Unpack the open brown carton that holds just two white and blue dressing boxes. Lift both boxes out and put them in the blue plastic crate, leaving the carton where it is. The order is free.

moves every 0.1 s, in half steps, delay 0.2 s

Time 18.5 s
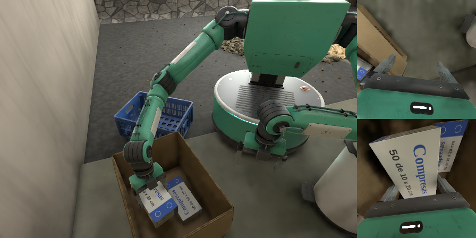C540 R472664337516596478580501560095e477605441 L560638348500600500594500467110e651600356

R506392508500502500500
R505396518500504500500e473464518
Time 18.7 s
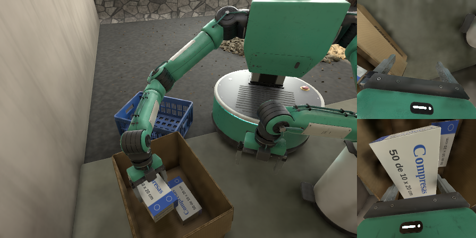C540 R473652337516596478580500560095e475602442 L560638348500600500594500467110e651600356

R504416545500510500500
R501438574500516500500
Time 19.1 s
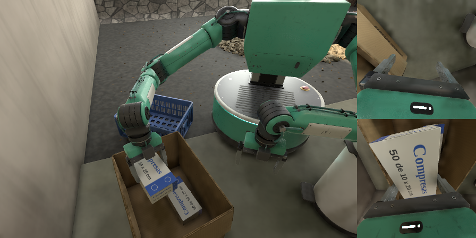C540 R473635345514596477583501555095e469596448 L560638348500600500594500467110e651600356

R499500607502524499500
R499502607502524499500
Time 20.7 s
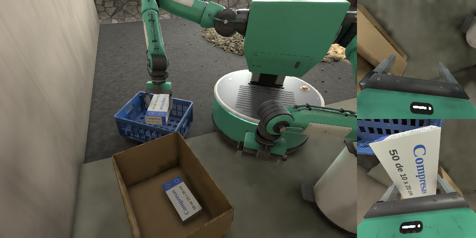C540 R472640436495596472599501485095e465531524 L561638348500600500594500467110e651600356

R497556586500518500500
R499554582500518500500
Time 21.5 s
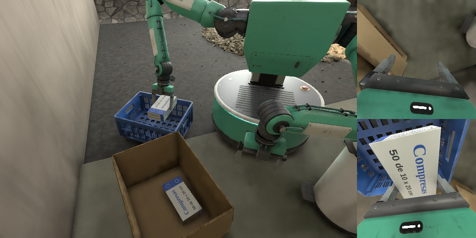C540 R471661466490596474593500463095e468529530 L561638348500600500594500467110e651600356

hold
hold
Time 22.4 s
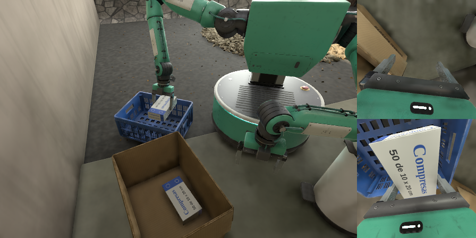C540 R471661467490596474593500463095e468530531 L561638348500600500594500467110e651600356

hold
R500502500
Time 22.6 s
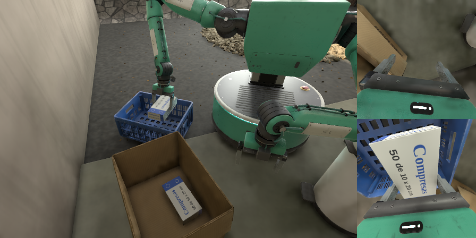C540 R471661467489596474593500462095e468530531 L561638348500600500594500467110e651600356

R500512500
R501532502
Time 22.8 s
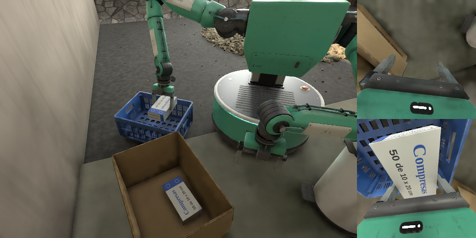C540 R471661467489596474593500462095e468530531 L561638348500600500594500467110e651600356

R501554502
R503574501
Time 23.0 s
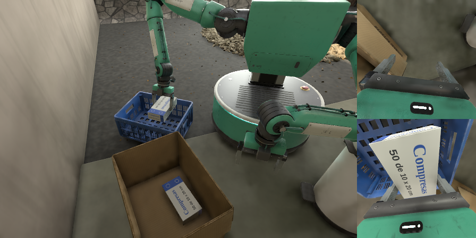C540 R471664467489596474593500462095e467534530 L561638348500600500594500467110e651600356

R503590501
R503596501
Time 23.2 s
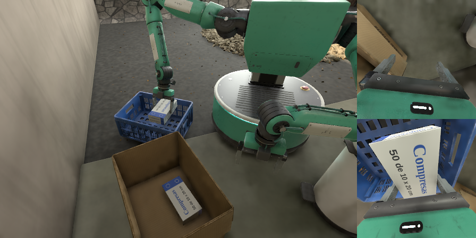C540 R471671467489596474593500462095e464541528 L561638348500600500594500467110e651600356

R503594501
R501582502
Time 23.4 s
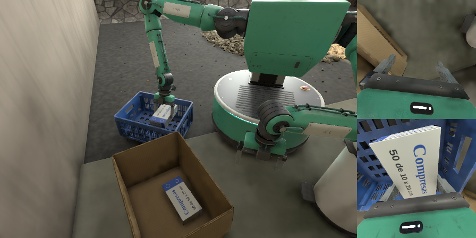C540 R471679467489596474593500462095e462546526 L561638348500600500594500467110e651600356

R501566502
R501550502
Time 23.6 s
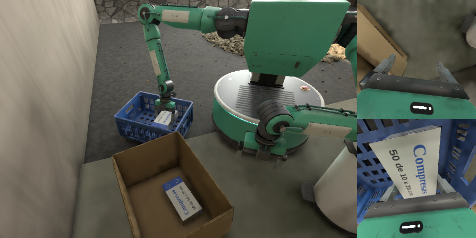C540 R471693467490596474593500463095e459559520 L561638348500600500594500467110e651600356

R500536500
R499526503
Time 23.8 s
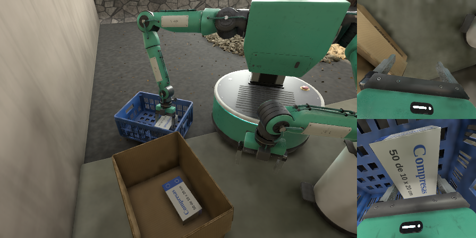C540 R471700467489596474593500463095e458564517 L561638348500600500594500467110e651600356

R501520502
R500512500
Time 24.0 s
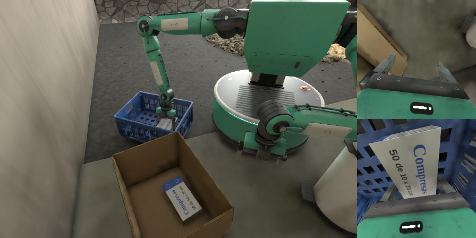C540 R471704467489596474593500462095e458567515 L561638348500600500594500467110e651600356

hold
hold
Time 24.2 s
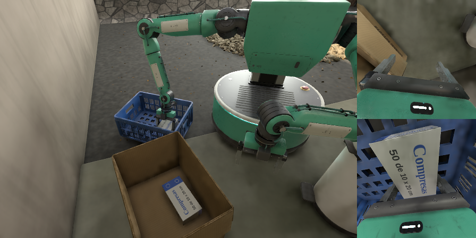C540 R471705467489596474593500462095e458567514 L561638348500600500594500467110e651600356

R500500500500500500515
hold
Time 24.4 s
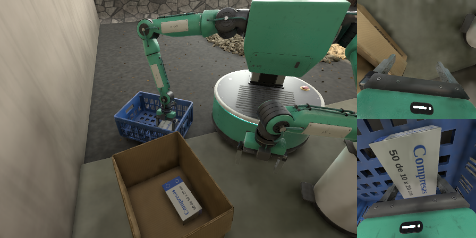C540 R471706467490596474593500462095e458568514 L561638348500600500594500467110e651600356

hold
hold
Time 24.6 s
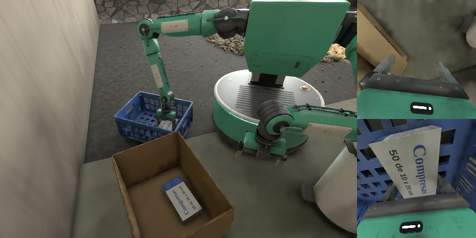C540 R471706467490596474593500462105e458568514 L561638348500600500594500467110e651600356

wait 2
R500486500
R500474500
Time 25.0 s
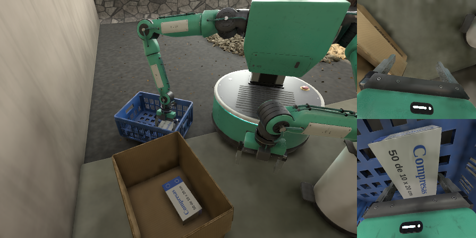C540 R471706467490596474593500462110e458568514 L561638348500600500594500467110e651600356

R500456500
R500438500
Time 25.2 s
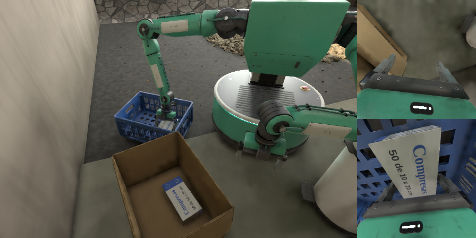C540 R471705467490596474593500462110e458567515 L561638348500600500594500467110e651600356

R499418498
R501406497
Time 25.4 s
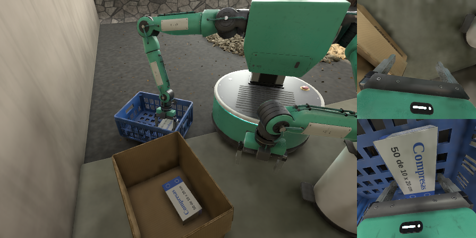C540 R471701467490596474593500462110e458564517 L561638348500600500594500467110e651600356

R500398493
R501396487503498501500e524428537
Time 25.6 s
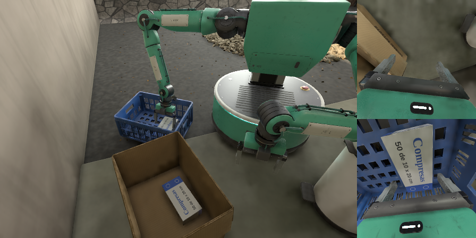C540 R471692467490596474593500462110e459557521 L561638348500600500594500467110e651600356

R502398477503496501500
R504400466503492501500
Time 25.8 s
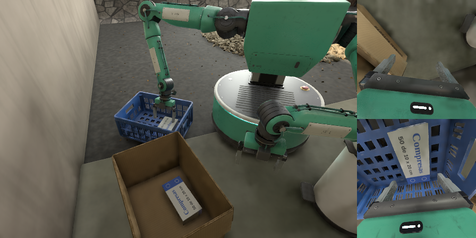C540 R471681466490596474593500462110e462548525 L561638348500600500594500467110e651600356

R508408454504488499500
R511416440507486500500
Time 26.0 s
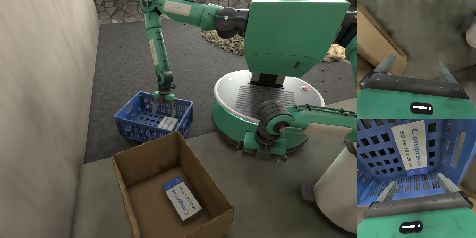C540 R471670463490596475593501464110e464540529 L561638348500600500594500467110e651600356

R512430425508482502500
R513444415510480501500
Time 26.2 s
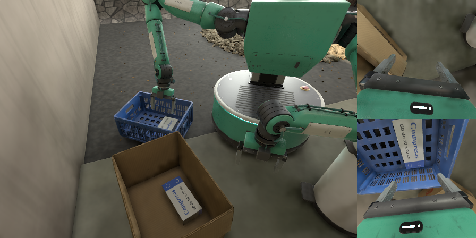C540 R472659459491597477595501468110e466534529 L561638348500600500594500467110e651600356

R516460408510478501500
R518468404510476501500
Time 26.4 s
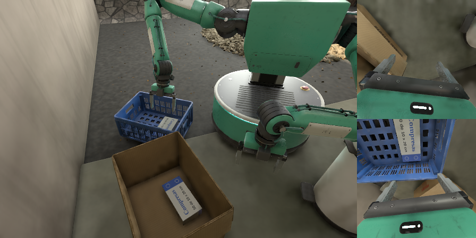C540 R473650448492598480597503477110e464535527 L561638348500600500594500467110e651600356

R517472402512476499500
R517474400513476501500
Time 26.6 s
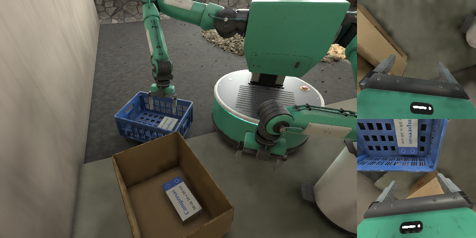C540 R475646438494598484599504486110e461545522 L561638348500600500594500467110e651600356

R517476400511476502500
R516478401511476502500e486616406
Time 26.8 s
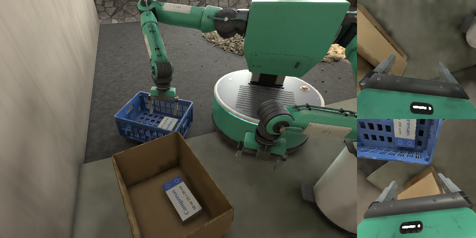C540 R477643427495599488600504495110e457558515 L561638348500600500594500467110e651600356

R516478401511476502500
R517478400511476502500
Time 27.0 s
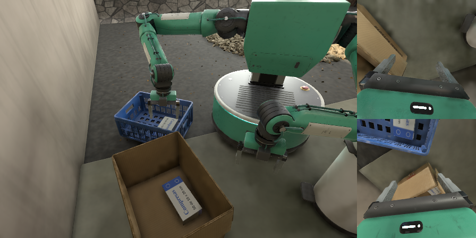C540 R479641418496599491600505503110e456565511 L561638348500600500594500467110e651600356

R517482402511476502500
R516484401511474502500
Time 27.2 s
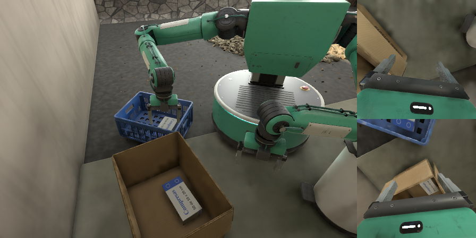C540 R481638404496600496599505515110e456581492 L561638348500600500594500467110e651600356

R516490401513474501500
R517500402513476501500
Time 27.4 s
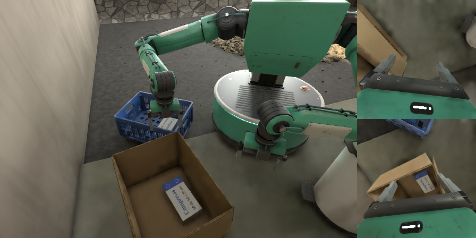C540 R482637396496600499597504522110e457585486 L561638348500600500594500467110e651600356

R517522407511476502500
R517542414508478502500
